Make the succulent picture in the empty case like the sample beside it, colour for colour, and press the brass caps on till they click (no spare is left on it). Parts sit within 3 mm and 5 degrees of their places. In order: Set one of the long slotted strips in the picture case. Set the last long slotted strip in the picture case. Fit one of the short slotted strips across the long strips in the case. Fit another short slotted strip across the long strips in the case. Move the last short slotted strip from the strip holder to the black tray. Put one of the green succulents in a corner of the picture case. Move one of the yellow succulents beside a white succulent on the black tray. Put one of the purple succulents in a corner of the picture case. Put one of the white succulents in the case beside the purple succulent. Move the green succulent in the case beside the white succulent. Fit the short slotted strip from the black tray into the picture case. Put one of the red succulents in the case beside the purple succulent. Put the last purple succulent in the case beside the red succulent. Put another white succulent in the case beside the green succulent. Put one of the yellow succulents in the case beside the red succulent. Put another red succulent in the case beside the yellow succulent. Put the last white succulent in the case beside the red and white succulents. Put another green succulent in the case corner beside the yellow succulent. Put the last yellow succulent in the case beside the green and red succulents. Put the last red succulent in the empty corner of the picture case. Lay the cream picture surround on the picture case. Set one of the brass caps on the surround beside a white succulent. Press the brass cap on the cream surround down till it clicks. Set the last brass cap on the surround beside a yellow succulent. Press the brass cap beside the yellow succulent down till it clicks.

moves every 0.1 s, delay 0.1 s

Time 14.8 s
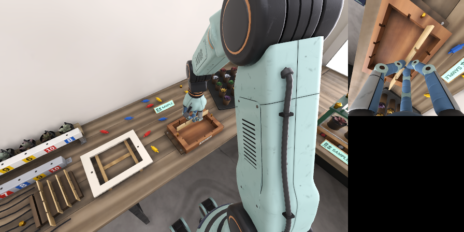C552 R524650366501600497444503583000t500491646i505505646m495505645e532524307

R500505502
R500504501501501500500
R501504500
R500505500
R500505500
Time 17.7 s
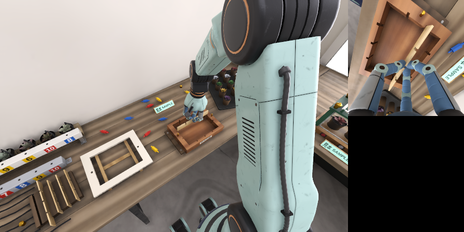C552 R524651367497600497445502583000t500491646i505505646m495505645e533525309

R500505500
R500505500
R500505500
R500504500
R500503500
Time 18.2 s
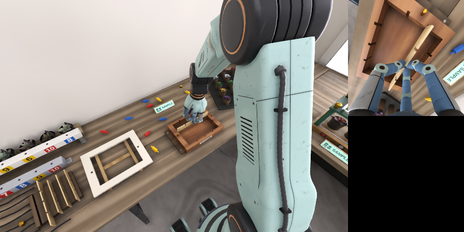C552 R524654367497600496445502583000t500491646i505505646m495505645e533526310

hold
hold
R500500500
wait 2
R500503500
R500507500
R500508500
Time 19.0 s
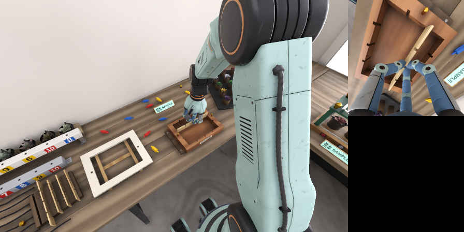C552 R524655367497600497445501583000t500491646i505505646m495505645e533527311

R500507500
R500506500
R500505500
hold
hold
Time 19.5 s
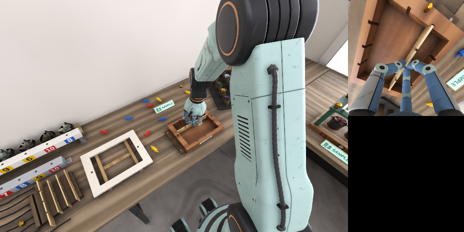C552 R524659367497600496445502583000t500491646i505505646m495505645e532529313

hold
Rt500512494i486491491m514491491
R500499500t500499500i499500500m501500500
R500498500t500498500i502501500m498501500
R500497500t500496499i503502499m497502499
R500493500t500494499i507503499m494503499
R500488500t500493499i507503500m493502500
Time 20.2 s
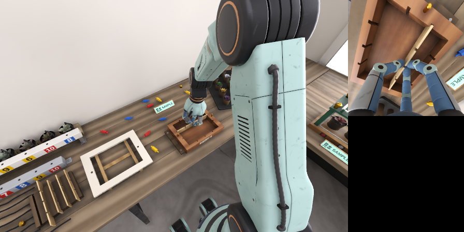C552 R524658367497600497445501583005t500488647i507506646m493506646e532528313

R500483499t500496500i506502501m494502501
R499478499t500499500
R494471496
R486468491500499500500
R475479484500492500500
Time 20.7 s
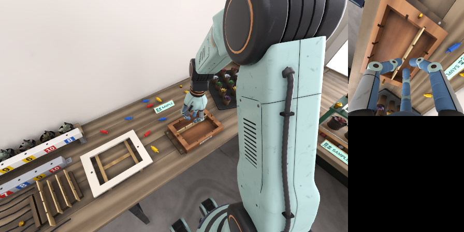C552 R523647366497600497445501583019t500482646i514509646m486509646e533523306

R465491478500484500500
R454498471500480500500
R448500466500480500500
R444500464500480500500
R444500465500480501500
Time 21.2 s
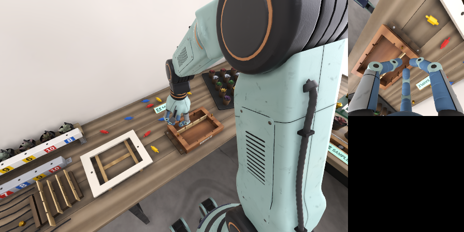C552 R502641353499600497425501566019t500482646i515509646m486509646e528519296

R443500465500480501500
R445500466500480501500
R445500465500480501500
R444501465500480501500
R444501466500480501500
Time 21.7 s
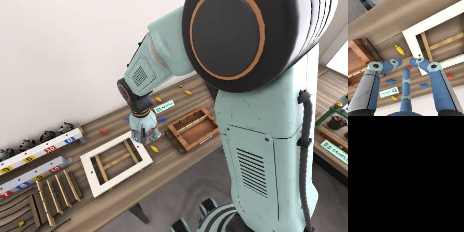C552 R472641334500600498406501533019t500482646i515509646m486509646e519520291

R444500465499480501500
R444500464499480501500
R443500464500480501500
R443500465500480501500
R443500465500480501500
